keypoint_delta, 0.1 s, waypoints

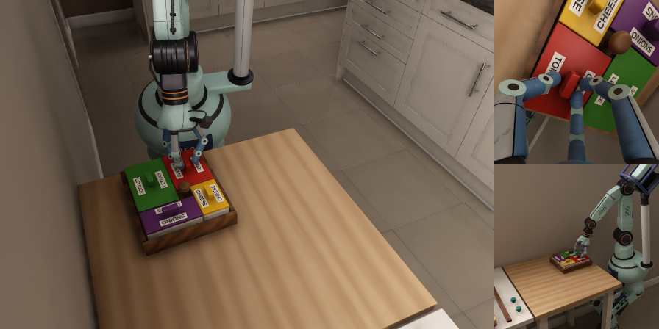R -159 661 722, 3 95 -32, -90 -12 -42, 23, tips 0 -32 146, 11 6 147, -11 6 147. Base. Camera 744, 0 68 73, 100 0 0

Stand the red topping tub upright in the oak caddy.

R500485500510501505490499495t500503500i513508500m486508500 B499500500
